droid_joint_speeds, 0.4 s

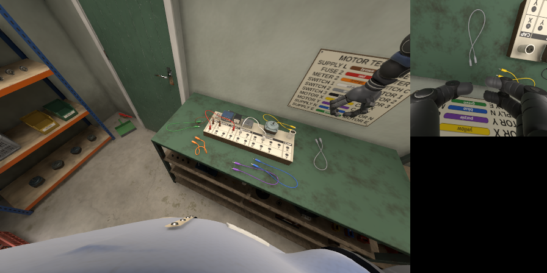R joints 117 59 -125 87 -74 10 35, 810 -600 236, 10 -1 -99, 15 99 1, 20, tips 0 -22 159, 15 21 160, -15 20 160. Torso joints 780. Base. Camera 130 5 749, 60 12 -79, 19 -98 -1

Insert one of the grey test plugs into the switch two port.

[-0.32, -0.03, -0.15, -0.15, 0.46, 0.03, -0.88, 0.87, 0.000, 0.000, 0.000, 0.000, 0.000, 0.000, 0.000, 0.000, 0.000, 0.000, 0.000, 0.000, 0.002]
